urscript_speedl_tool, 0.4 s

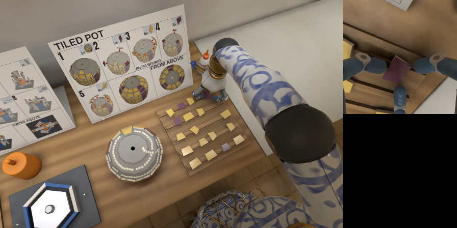R 182 696 396, 1 100 1, 93 -1 37, 41, tips 0 -28 133, 25 14 133, -25 14 133. Base. Camera 713, 5 91 40, 100 -5 0

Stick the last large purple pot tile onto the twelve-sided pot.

speedl(in_tool([0.000, 0.002, 0.001, 0.00, 0.00, 0.00]), a=5)
rq_move(199)
set_thumb([0.000, 0.018, 0.000])
set_index([-0.013, -0.007, 0.000])
set_middle([0.011, -0.007, -0.002])
set_base([0.000, 0.000, 0.000])
